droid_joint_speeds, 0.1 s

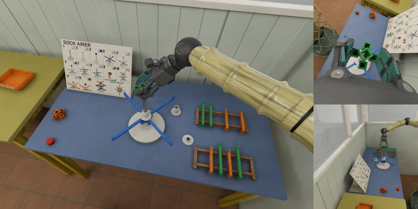R joints 95 56 79 107 -54 -58 -61, 693 -141 1062, -11 65 -76, 99 16 0, 71. Torso joints 734. Camera 273 -302 1552, 58 14 -80, 25 -97 1

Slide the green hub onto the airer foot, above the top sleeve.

[-0.09, -0.01, 0.02, -0.01, -0.05, 0.03, -0.01, 0.46, -0.010]
